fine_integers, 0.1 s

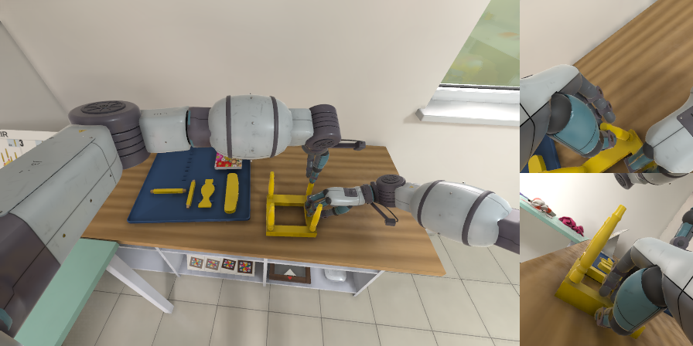R 632 -140 35, -2 57 -82, -4 82 57, 18, tips 21 38 153, 30 77 154, 6 77 154. L 700 -116 155, -17 0 -98, -98 6 17, 10, tips 21 -44 153, 33 -78 154, 9 -72 154. Base. Head 6 46. Camera 184 10 685, 69 7 -72, 10 -99 0
63190,-14009,3530,769,-29910,-9372,1825,2137,3848,15304,3004,7720,15432,598,7706,15435,70020,-11616,15533,20686,-21880,-1861,1009,2124,-4436,15335,3336,-7754,15448,914,-7216,15425,0,0,0,1051,8032

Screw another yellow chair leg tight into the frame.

63107,-14152,2803,724,-29887,-9156,355,2113,3862,15337,3002,7726,15431,620,6868,15157,69991,-11969,15330,25540,-15705,-1328,685,2124,-4637,15235,3336,-7654,15448,914,-7116,15425,5,-12,-2,1049,8032
